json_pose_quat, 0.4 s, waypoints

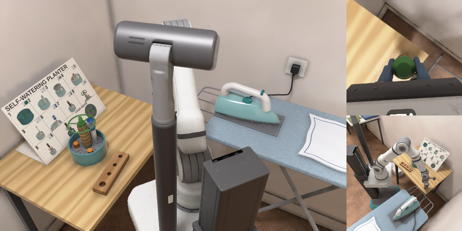R 595 -114 83, 30 -6 -95, -20 -98 0, 41. Base. Camera -537 329 1107, 68 -29 -67, -40 -91 -1
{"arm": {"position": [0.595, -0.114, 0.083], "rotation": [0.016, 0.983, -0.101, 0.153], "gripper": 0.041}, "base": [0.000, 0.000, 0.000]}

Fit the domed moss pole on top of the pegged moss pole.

{"arm": {"position": [0.594, -0.110, 0.104], "rotation": [0.015, 0.984, -0.095, 0.153], "gripper": 0.031}}
